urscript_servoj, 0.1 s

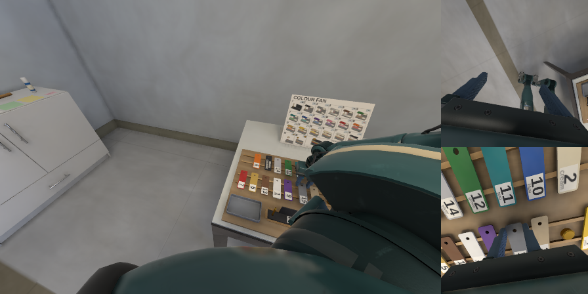R joints 82 103 -124 95 -92 48 44, 210 -583 39, -1 0 -100, -79 -62 0, 34. L joints 140 64 -123 105 113 -98 36, 405 339 400, 0 0 -100, 0 -100 0, 110. Torso joints 342. Base. Head -35 41. Camera 99 -48 613, 62 -43 -66, -57 -82 0
servoj([1.4290, 1.8031, -2.1686, 1.6659, -1.6110, 0.8405, 0.7721]) # right
rq_move(177) # right
servoj([2.4432, 1.1171, -2.1490, 1.8330, 1.9672, -1.7020, 0.6344]) # left
rq_move(0) # left
set_torso([0.342])
set_base([0.000, 0.000, 0.0000])
set_head([-0.6022, 0.7203])

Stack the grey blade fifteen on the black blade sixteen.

servoj([1.4243, 1.8703, -2.0716, 1.7391, -1.6410, 0.9377, 0.7008]) # right
rq_move(186) # right
set_base([0.000, 0.000, -0.0003])
